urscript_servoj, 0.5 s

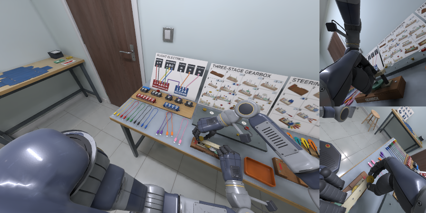R joints 31 70 -75 85 99 -82 -58, 442 -40 82, 0 -1 -100, -30 95 -1, 17, tips 14 30 124, 24 62 125, 6 62 125, -10 41 56, -22 41 51. L joints -73 31 -1 60 -94 -93 90, 431 -150 71, 80 26 -54, -50 -18 -84, 0, tips 21 -44 80, 17 -48 124, 6 -43 74, -10 -40 66, -22 -38 60. Torso joints 509. Base. Camera 105 33 573, 64 31 -70, 43 -90 0
servoj([0.5455, 1.2202, -1.3151, 1.4782, 1.7290, -1.4366, -1.0100]) # right
rq_move(209) # right
set_thumb([0.014, 0.030, 0.124]) # right
set_index([0.024, 0.062, 0.125]) # right
set_middle([0.006, 0.062, 0.125]) # right
set_ring([-0.010, 0.041, 0.056]) # right
set_little([-0.022, 0.041, 0.051]) # right
servoj([-1.2770, 0.5426, -0.0163, 1.0418, -1.6440, -1.6162, 1.5650]) # left
rq_move(255) # left
set_thumb([0.021, -0.044, 0.080]) # left
set_index([0.017, -0.048, 0.124]) # left
set_middle([0.006, -0.043, 0.074]) # left
set_ring([-0.010, -0.040, 0.066]) # left
set_little([-0.022, -0.038, 0.060]) # left
set_torso([0.509])
set_base([0.000, 0.000, 0.0000])

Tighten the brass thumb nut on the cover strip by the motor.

servoj([0.6957, 1.1109, -1.3927, 1.9088, 1.0320, -1.2543, 0.2328]) # right
rq_move(247) # right
set_thumb([0.016, 0.040, 0.121]) # right
set_index([0.023, 0.057, 0.124]) # right
set_middle([0.006, 0.058, 0.124]) # right
set_ring([-0.010, 0.042, 0.056]) # right
set_little([-0.021, 0.041, 0.051]) # right
servoj([-1.2744, 0.5372, -0.0132, 1.0322, -1.6349, -1.6150, 1.5705]) # left
set_thumb([0.021, -0.044, 0.081]) # left
set_index([0.020, -0.034, 0.118]) # left
set_middle([0.006, -0.043, 0.075]) # left
set_ring([-0.010, -0.041, 0.066]) # left
set_little([-0.022, -0.039, 0.061]) # left
set_base([0.000, 0.000, 0.0004])
